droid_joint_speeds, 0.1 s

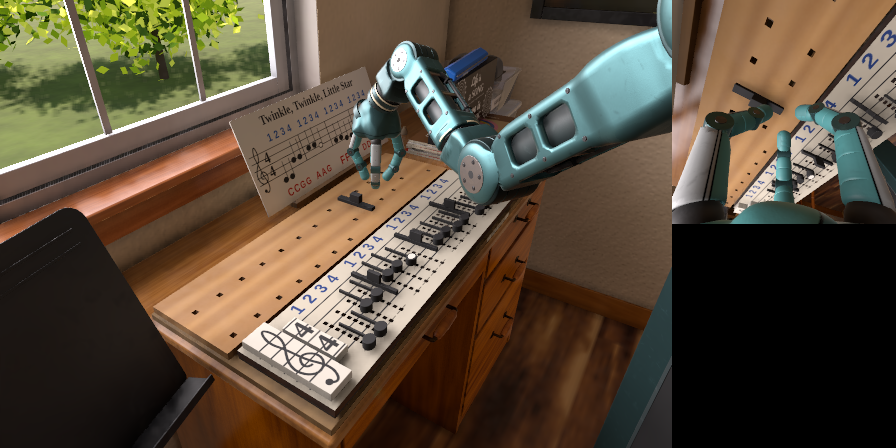R joints 78 39 77 21 -82 150, 237 -532 94, 0 0 -100, -72 70 0, 32, tips 0 -24 152, 21 12 152, -21 12 152. Torso joints 635. Base. Camera 432 315 528, -11 -84 -53, -99 15 -3

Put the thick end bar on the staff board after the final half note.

[-0.18, 0.19, -0.58, -0.08, 0.43, 0.03, 0.78, 0.000, 0.000, 0.000, 0.000, 0.000, 0.000, 0.000, 0.000, 0.000, 0.000, 0.000, 0.000, 0.00]
